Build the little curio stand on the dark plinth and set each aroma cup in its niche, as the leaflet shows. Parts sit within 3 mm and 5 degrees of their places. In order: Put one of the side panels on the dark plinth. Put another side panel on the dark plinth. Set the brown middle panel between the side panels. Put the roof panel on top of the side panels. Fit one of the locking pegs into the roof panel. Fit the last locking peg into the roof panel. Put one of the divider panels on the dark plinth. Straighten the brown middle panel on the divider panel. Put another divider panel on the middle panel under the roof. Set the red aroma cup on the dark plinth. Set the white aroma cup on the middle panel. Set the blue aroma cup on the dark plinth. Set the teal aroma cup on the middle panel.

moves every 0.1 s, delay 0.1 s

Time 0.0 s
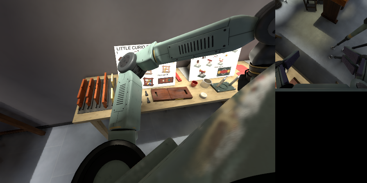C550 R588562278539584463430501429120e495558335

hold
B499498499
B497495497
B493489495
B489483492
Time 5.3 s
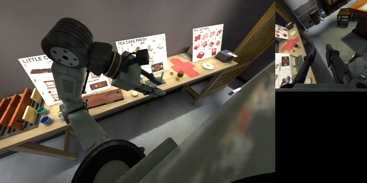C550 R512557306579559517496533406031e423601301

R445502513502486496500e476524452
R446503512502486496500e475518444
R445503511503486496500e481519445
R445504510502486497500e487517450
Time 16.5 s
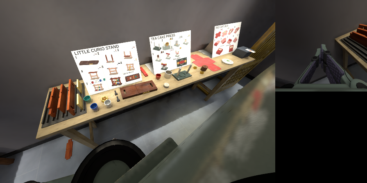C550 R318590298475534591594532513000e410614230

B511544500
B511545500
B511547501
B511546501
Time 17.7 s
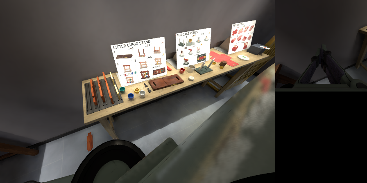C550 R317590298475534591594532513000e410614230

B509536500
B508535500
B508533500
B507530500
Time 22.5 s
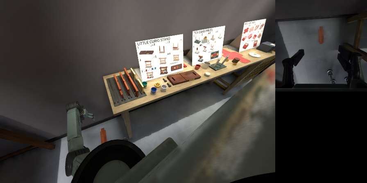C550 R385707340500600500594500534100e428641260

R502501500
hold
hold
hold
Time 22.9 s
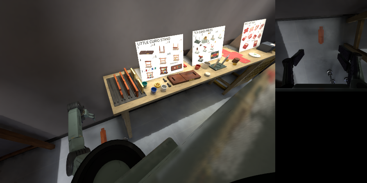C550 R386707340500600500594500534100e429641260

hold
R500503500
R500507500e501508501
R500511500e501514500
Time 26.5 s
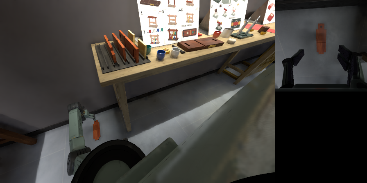C550 R385709340500600500594500534100e429641261

R500520500e500520500
R500520500e500520500
R500520500e500520500
R500518500e500520500
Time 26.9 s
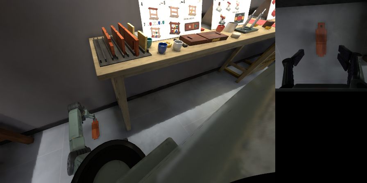C550 R385709340500600500594500534100e429641261

R500516500e499520499
R500512500e499518499
R500509500e499512499
R500505500e500505500
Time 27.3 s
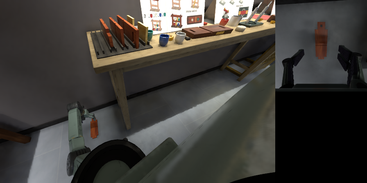C550 R386706340500600500594500534100e429641260

hold
R500502500
hold
hold
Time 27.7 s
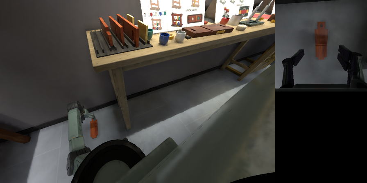C550 R385707340500600500594500534100e429641260

hold
R500513500500500500488
R500526500
R501537500
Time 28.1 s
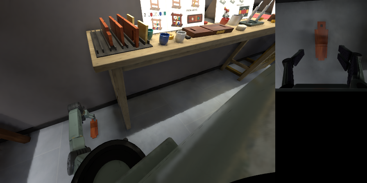C550 R385712340501600500594499534096e430642262

R500542501500500501500
R501545501
R501543500
R500536500
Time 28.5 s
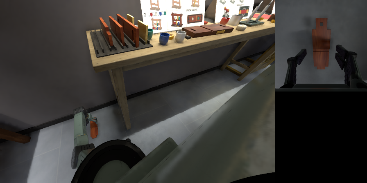C550 R386731340500600500594500534088e432642268

R500528500500500501500
R500519500
R500512500
R499506501
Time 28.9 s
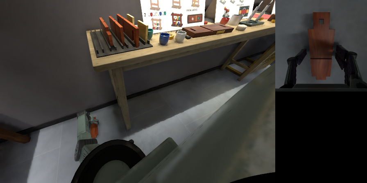C550 R386740340500600499594501534088e433641273

hold
R500500500
hold
hold
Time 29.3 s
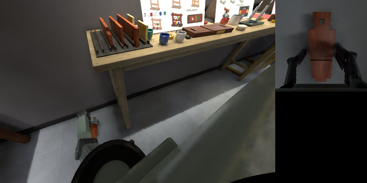C550 R386741340499600500594501534088e433641273

hold
R500500500500500500460
R500500500500500500460
R500500500500500500460
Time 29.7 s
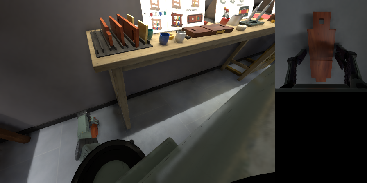C550 R386741340499600500594501534083e433641273

R500500500500500500460
R500500500500500500460
R500500500500500500490
R500500500500500500490
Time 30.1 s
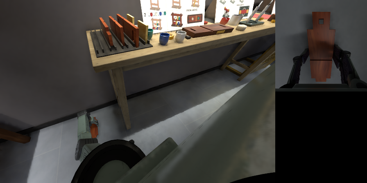C550 R386741340499600500594501534070e433641273

R500500500500500500490
hold
hold
hold
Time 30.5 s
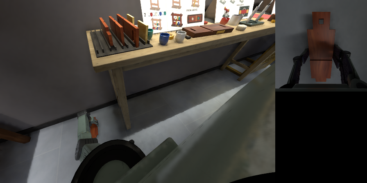C550 R386741340499600500594501534070e433641273

hold
hold
R500497500
R500493500e501494500
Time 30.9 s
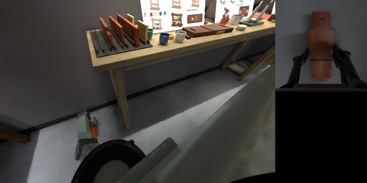C550 R386740340499600500594501534070e433641273

R500489500e501488502
R500485500e501483502
R500482500e500482500
R500478500e500480499
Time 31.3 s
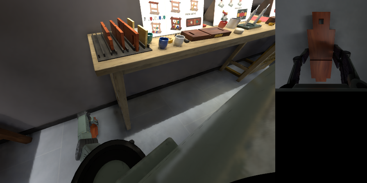C550 R386740340499600500594501534070e434642273

R500476500e499479498
R500473500e499480496
R500476500e499480498
R500479500e500480500
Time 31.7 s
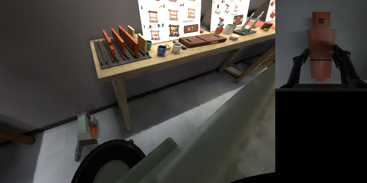C550 R386739340499600500594501534070e433642272

R500479500e500479500
R500479500e500479500
R500479500e500479500
R500480501e500479501
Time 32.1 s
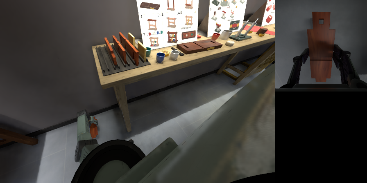C550 R386739340499600500594501534070e433642272

R500479500e500480500
R500480500e500480500
R500480500e500480500
R500480500e500479501
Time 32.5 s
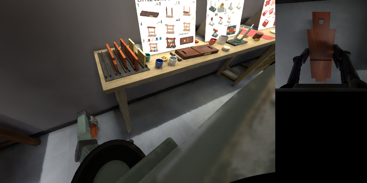C550 R386739340499600500594501534070e433642272

R500479500e500479500
R500479500e500479500
R500480500e500479500
R500479500e500480499
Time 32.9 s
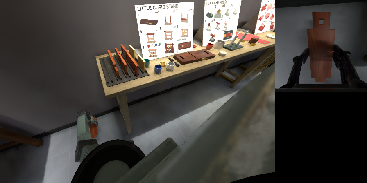C550 R386739340499600500594501534070e433642272

R500478500e500480499
R500479500e500479500
R500481500e500479501
R500481500e500480501
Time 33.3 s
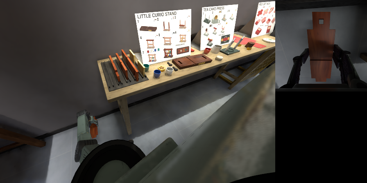C550 R386739340499600500594501534070e433642272

R500478500e500480500
R500479500e500479500
R500479500e500479500
R500479500e500479500
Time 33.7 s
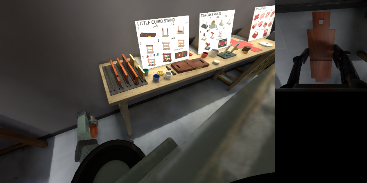C550 R386739340499600500594501534070e433642272

R500479500e500479500
R500478500e500479500
R500479500e500479501
R500480500e500479501
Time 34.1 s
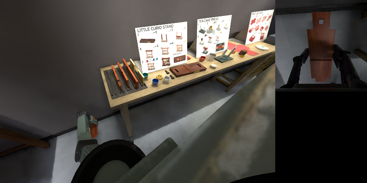C550 R386739340499600500594501534070e433642272

R500479500e500479500
R500479500e500479500
R500479500e500479500
R500479500e500479500
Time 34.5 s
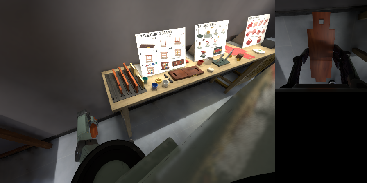C550 R386739340499600500594501534070e433642272

R500481500e500479502
R500485500e501478504
R500489500e501484503
R500492500e500491501
